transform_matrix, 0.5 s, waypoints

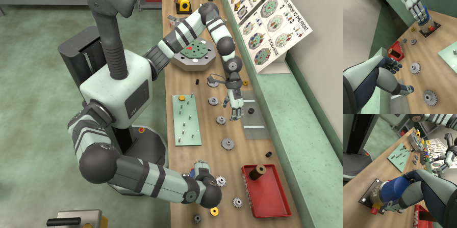R 485 -119 101, 1 0 -100, -45 89 0, 71, tips 12 -3 104, 18 81 105, 4 81 105, -11 82 102. L 466 184 150, -1 0 -100, -78 63 0, 56, tips 12 -5 104, 17 -73 105, 3 -74 105, -10 -74 102. Base. Camera 504 -369 845, -28 49 -83, 84 54 4
right matrix: -0.893 -0.451 0.006 0.485 -0.451 0.893 0.001 -0.119 -0.006 -0.001 -1.000 0.101; gripper: 0.071; thumb: 0.012 -0.003 0.104; index: 0.018 0.081 0.105; middle: 0.004 0.081 0.105; ring: -0.011 0.082 0.102
left matrix: -0.626 -0.780 -0.009 0.466 -0.780 0.626 -0.004 0.184 0.009 0.005 -1.000 0.150; gripper: 0.056; thumb: 0.012 -0.005 0.104; index: 0.017 -0.073 0.105; middle: 0.003 -0.074 0.105; ring: -0.010 -0.074 0.102
base: 0.000 0.000 0.000

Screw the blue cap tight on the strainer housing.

right matrix: 0.096 -0.995 0.007 0.486 -0.995 -0.096 -0.004 -0.120 0.005 -0.006 -1.000 0.101; gripper: 0.062; thumb: 0.012 0.004 0.104; index: 0.018 0.075 0.105; middle: 0.004 0.075 0.105; ring: -0.011 0.076 0.102
left matrix: -0.626 -0.780 -0.009 0.466 -0.780 0.626 -0.006 0.184 0.011 0.004 -1.000 0.150; thumb: 0.013 -0.005 0.104
